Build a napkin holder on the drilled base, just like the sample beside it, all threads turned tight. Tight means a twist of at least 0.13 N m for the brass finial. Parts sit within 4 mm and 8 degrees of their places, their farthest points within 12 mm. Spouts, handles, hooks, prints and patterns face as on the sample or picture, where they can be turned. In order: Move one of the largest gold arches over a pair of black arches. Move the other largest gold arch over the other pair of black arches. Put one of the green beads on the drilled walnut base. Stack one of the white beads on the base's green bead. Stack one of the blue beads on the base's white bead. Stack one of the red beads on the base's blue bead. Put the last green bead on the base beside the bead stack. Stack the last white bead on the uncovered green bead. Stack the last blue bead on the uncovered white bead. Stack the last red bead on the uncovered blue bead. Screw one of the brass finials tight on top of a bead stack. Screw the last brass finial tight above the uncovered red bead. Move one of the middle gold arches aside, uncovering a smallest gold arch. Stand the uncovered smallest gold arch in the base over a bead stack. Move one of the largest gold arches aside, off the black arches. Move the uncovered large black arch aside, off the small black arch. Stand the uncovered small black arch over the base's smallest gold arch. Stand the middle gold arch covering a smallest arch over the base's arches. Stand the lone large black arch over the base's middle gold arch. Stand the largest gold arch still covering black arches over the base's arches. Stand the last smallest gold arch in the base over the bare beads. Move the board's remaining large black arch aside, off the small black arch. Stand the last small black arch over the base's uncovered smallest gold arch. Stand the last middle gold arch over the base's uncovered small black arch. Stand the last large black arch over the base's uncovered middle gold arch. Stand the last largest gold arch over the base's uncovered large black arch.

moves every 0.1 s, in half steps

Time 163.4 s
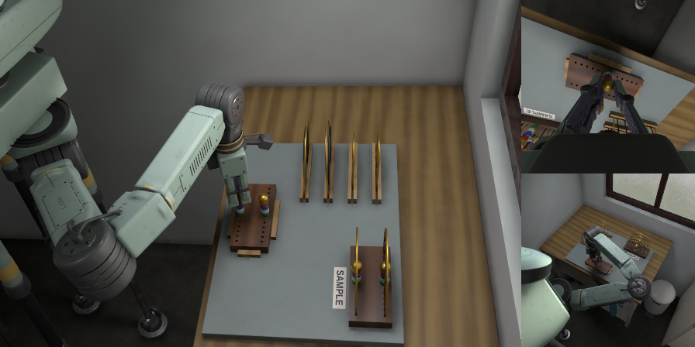C547 R463754471500600500488500599018e418694393

R500500500500606498500
R500500500500606500500e491468506
R500500500502604500500e498494502
R500500500502604500500e498494502
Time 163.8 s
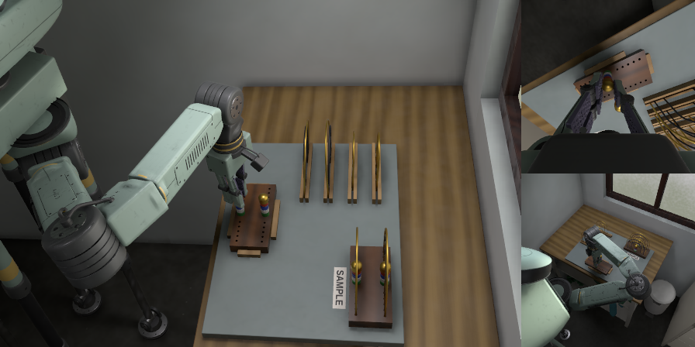C547 R463754471501600500563500578018e416689394

R500500500502602500500e502502502
R500500500500604500500e500498500
R500500500500606500500
R500500500500596500500
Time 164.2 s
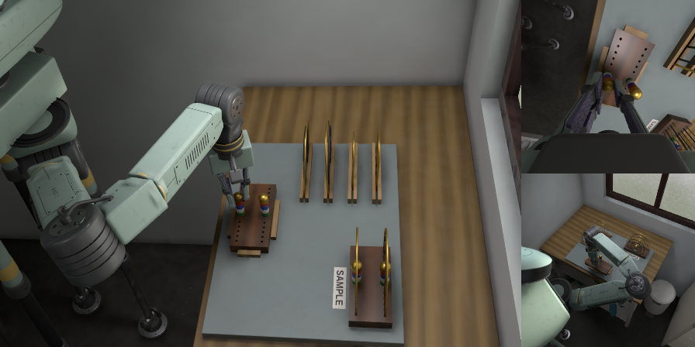C547 R463754471501600500598500520018e415686395

R500498500500560500500
R500498500500522500500
hold
hold
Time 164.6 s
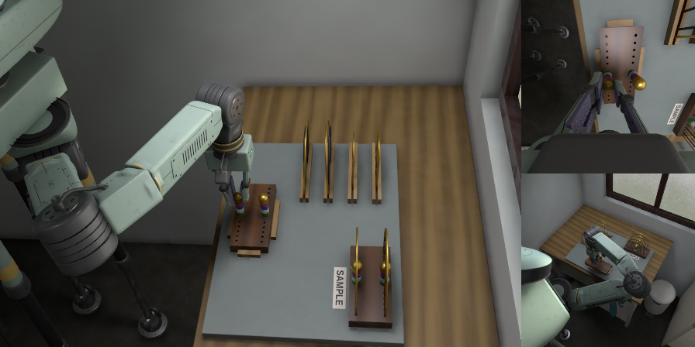C547 R463754471500600499599500483018e414682396

R500500500500500500510
hold
hold
hold
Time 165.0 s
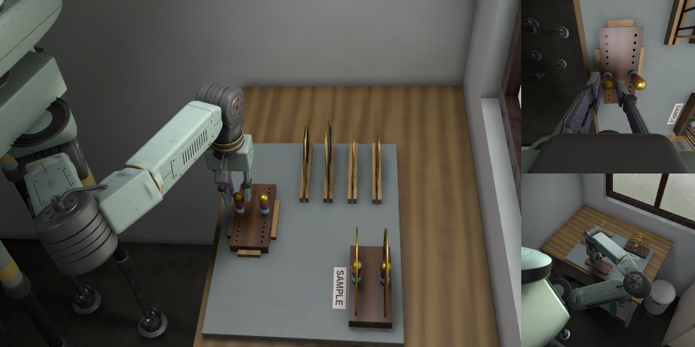C547 R463754471500600499599500483025e414682396

R500500500500492500500
R500500500500454500500e506526491
R500500500500412500500
R500500500500392500500
